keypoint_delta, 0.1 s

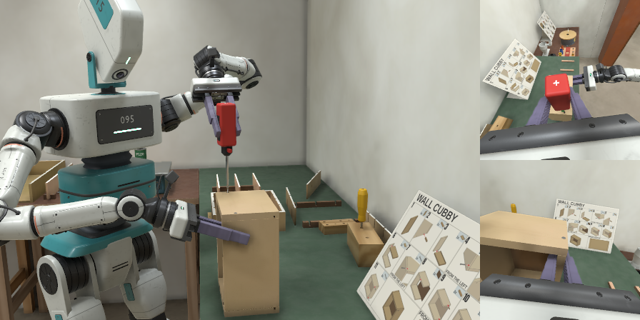R -1 384 1034, 93 34 12, 12 0 -99, 15. L -35 163 1201, 22 69 -69, -95 -1 -32, 42. Base. Camera 577, 0 20 98, 100 2 0

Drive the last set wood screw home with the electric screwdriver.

R500500500502500486498500515 L501508499508498502489499495 B500500500
